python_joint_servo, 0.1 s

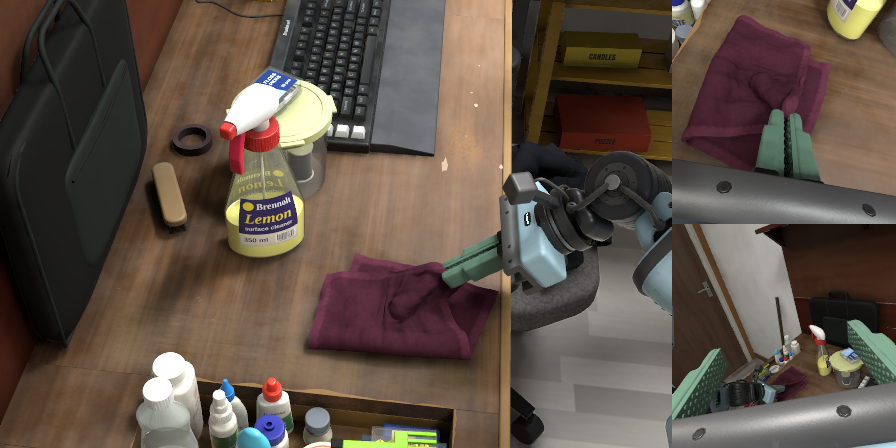R joints 67 38 -22 131 -82 53 -12, 408 -58 507, 16 99 -7, 99 -16 -2, 110. L joints -5 16 -9 127 -34 -67 -119, 350 354 51, 60 48 -64, 61 -79 -1, 3. Torso joints 427. Camera -31 969 852, 47 -52 -71, -74 -67 0
right.servo_j([1.167, 0.655, -0.378, 2.286, -1.439, 0.924, -0.204])
right.gripper.move(0.110)
left.servo_j([-0.083, 0.271, -0.155, 2.212, -0.589, -1.176, -2.082])
left.gripper.move(0.003)
torso.move(0.427)

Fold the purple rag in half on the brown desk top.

right.servo_j([1.166, 0.655, -0.378, 2.285, -1.439, 0.924, -0.205])
left.servo_j([-0.154, 0.332, -0.147, 2.247, -0.553, -1.109, -2.083])
left.gripper.move(0.000)
